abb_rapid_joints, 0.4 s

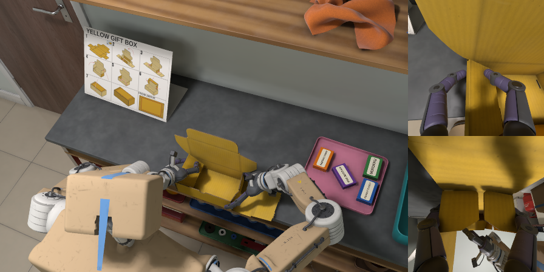R joints 88 33 -111 83 -30 31 -35, 427 -88 32, -10 73 -68, -99 -11 3, 121, tips 0 -66 148, 0 72 145. L joints 44 22 -65 119 -36 -88 -160, 457 90 61, 79 -10 -61, 0 -99 15, 32, tips 0 23 146, 0 -26 147. Torso joints 412. Base. Camera -177 -414 1397, 47 31 -83, 40 -91 -11
T_ROB_R: MoveAbsJ [87.5,32.9,-110.5,83.1,-30.3,31.1,-35.2], vmax, fine, tool0;
T_ROB_R: g_MoveTo 121.4;
T_ROB_R: Set_thumb [0.0,-65.7,148.1];
T_ROB_R: Set_index [0.0,72.3,144.5];
T_ROB_L: MoveAbsJ [44.0,22.0,-65.0,118.6,-36.2,-88.5,-160.1], vmax, fine, tool0;
T_ROB_L: g_MoveTo 32.4;
T_ROB_L: Set_thumb [0.0,23.2,145.5];
T_ROB_L: Set_index [0.0,-25.8,146.9];
Set_torso [412.1];
Set_base [0.0,0.0,0.0];

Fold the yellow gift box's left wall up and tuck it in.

T_ROB_R: MoveAbsJ [87.5,32.9,-110.6,83.0,-30.3,31.3,-35.4], vmax, fine, tool0;
T_ROB_R: g_MoveTo 106.4;
T_ROB_R: Set_thumb [0.0,-45.9,152.0];
T_ROB_R: Set_index [0.0,39.6,150.7];
T_ROB_L: MoveAbsJ [46.0,13.6,-70.9,107.3,-44.2,-98.2,-159.9], vmax, fine, tool0;
T_ROB_L: g_MoveTo 31.5;
T_ROB_L: Set_thumb [0.0,24.6,146.7];
T_ROB_L: Set_index [0.0,-23.2,146.1];
Set_base [0.0,0.1,0.0];
